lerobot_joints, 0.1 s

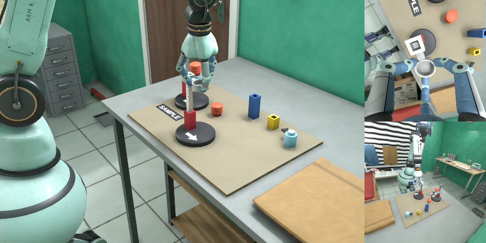R joints 28 8 108 12 54 26, 386 -178 200, 6 7 -100, 50 -87 -3, 37, tips 0 -26 146, 22 14 146, -24 14 146. Torso joints 227. Base. Camera -312 -800 639, 61 61 -52, 69 -72 -3
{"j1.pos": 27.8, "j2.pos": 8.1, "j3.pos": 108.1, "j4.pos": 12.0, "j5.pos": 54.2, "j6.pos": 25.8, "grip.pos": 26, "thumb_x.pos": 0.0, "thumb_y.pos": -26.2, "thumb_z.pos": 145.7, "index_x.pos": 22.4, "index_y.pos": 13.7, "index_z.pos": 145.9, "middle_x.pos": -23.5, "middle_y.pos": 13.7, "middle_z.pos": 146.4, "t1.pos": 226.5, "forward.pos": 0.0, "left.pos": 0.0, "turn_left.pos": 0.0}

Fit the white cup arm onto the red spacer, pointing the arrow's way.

{"j1.pos": 27.4, "j2.pos": 10.2, "j3.pos": 110.2, "j4.pos": 12.7, "j5.pos": 50.1, "j6.pos": 25.1, "grip.pos": 16, "thumb_x.pos": 0.0, "thumb_y.pos": -5.8, "thumb_z.pos": 136.2, "index_x.pos": -1.9, "index_y.pos": -2.2, "index_z.pos": 131.9, "middle_x.pos": 3.3, "middle_y.pos": -1.7, "middle_z.pos": 131.4, "t1.pos": 226.5, "forward.pos": 0.0, "left.pos": 0.0, "turn_left.pos": 0.0}
